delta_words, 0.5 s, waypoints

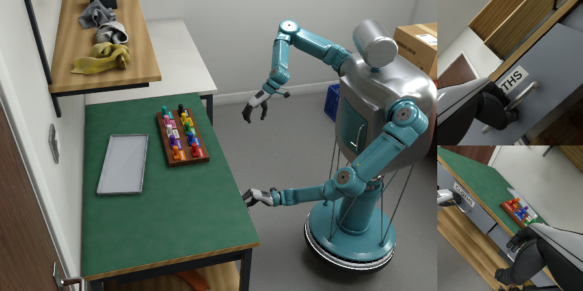R 177 1018 1527, 0 100 0, -95 0 -32, 50, tips 15 15 124, 21 79 126, 4 80 125. L 94 1219 1177, -83 53 -20, 51 85 12, 0, tips 14 -39 123, 20 -45 124, 5 -45 121. Base. Camera 1901, 1 61 79, 100 -1 0

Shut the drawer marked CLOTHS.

R left 1 tipaway 0 open 1t500500500i500500500m500499500 L left 11 near 3 tipaway 0t506471486i499515492m500500499 B500500500
